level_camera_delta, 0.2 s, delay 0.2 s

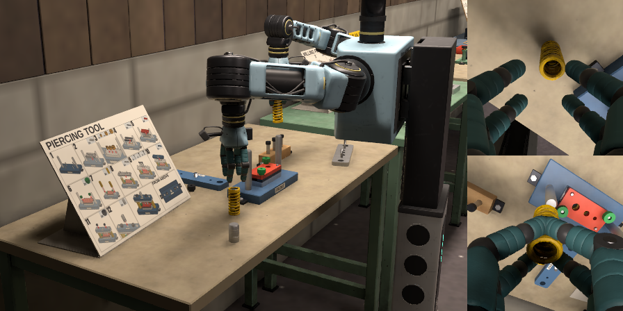R 129 411 1857, 0 100 1, -4 1 -100, 0, tips 20 -3 127, 19 4 128, -19 13 130, -19 -13 131. L -3 545 1570, 0 100 0, -22 0 97, 33, tips 18 25 131, 19 -25 131, -19 -25 131, -19 25 131. Base. Camera 665, 0 30 95, 100 1 0

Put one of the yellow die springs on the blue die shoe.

R505522490499500500500t499504498i500491495m500485493r500518491 L500500500500500500499t500499500i500501500m500500500r500499500 B500500500
